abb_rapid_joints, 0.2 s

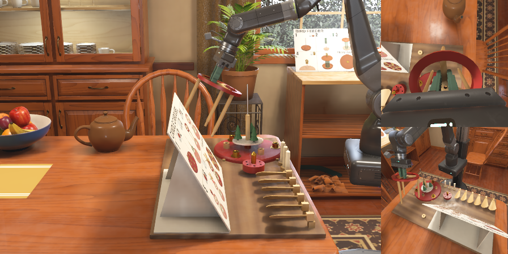R joints -3 31 74 10 51 -22, 665 -2 1026, 40 15 -90, 35 -94 0, 13. Torso joints 399. Base. Camera 375 1691 1382, 21 -93 -29, -98 -21 -1
MoveAbsJ [-3.1,30.8,73.7,9.7,51.2,-22.0], vmax, fine, tool0;
g_MoveTo 13.3;
Set_torso [398.8];
Set_base [0.0,0.0,0.0];

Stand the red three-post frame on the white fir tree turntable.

MoveAbsJ [-6.9,34.4,65.4,2.9,65.2,-11.2], vmax, fine, tool0;
g_MoveTo 0.0;
